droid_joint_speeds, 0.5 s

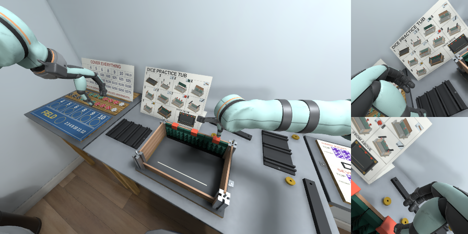R joints 99 50 -79 116 95 -110 140, 507 -83 154, 2 1 -100, 96 -27 1, 32, tips 12 17 104, 20 62 105, 5 62 105. L joints 53 103 -9 122 125 -100 75, 429 332 322, 0 0 -100, -100 0 0, 40, tips 13 -13 105, 20 -65 106, 6 -66 106. Torso joints 209. Base. Camera 169 19 517, 72 17 -67, 20 -98 -3

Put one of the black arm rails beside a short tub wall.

[-0.15, 0.02, 0.08, -0.47, -0.19, 0.21, -0.44, 0.45, 0.000, -0.002, 0.000, 0.000, 0.000, 0.000, 0.000, 0.000, 0.000, -0.01, 0.01, 0.01, 0.00, 0.00, 0.01, 0.00, 0.50, 0.000, 0.000, 0.000, 0.000, 0.000, 0.000, 0.000, 0.000, 0.000, 0.000, 0.000, 0.000, 0.000]
